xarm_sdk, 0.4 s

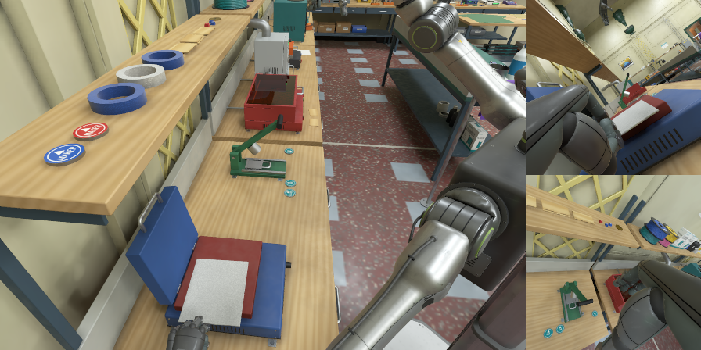R 711 12 803, 0 0 -100, 100 0 0, 114, tips 18 -13 147, 25 124 148, 5 125 149, -15 125 145, -33 123 122. L 396 735 114, 48 -50 -72, -50 51 -70, 0, tips 30 -53 97, 20 -61 149, 7 -52 89, -12 -48 79, -26 -46 71. Camera -15 853 969, 62 -49 -61, -62 -78 0
right.set_servo_cartesian([711.3, 11.6, 802.6, -179.8, 0.1, 90.0])
right.set_gripper_position(850)
right.move_thumb(17.7, -12.7, 147.0)
right.move_index(25.1, 124.1, 148.4)
right.move_middle(4.7, 124.6, 149.1)
right.move_ring(-14.9, 125.1, 144.7)
right.move_little(-33.4, 123.0, 122.4)
left.set_servo_cartesian([396.3, 734.6, 113.9, -135.9, -0.1, -135.8])
left.set_gripper_position(0)
left.move_thumb(30.0, -53.4, 96.6)
left.move_index(19.7, -61.4, 149.3)
left.move_middle(7.3, -51.8, 88.7)
left.move_ring(-11.8, -48.0, 78.7)
left.move_little(-26.2, -46.0, 71.3)

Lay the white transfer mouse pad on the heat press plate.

right.set_servo_cartesian([709.8, 11.3, 803.3, -179.8, 0.1, 90.0])
left.set_servo_cartesian([432.2, 703.2, 112.4, -137.1, 0.0, -135.7])
left.move_thumb(27.6, -51.6, 95.5)
left.move_index(19.1, -57.5, 148.3)
left.move_middle(7.3, -52.0, 88.8)
left.move_ring(-11.9, -48.0, 78.6)
left.move_little(-26.2, -46.0, 71.5)
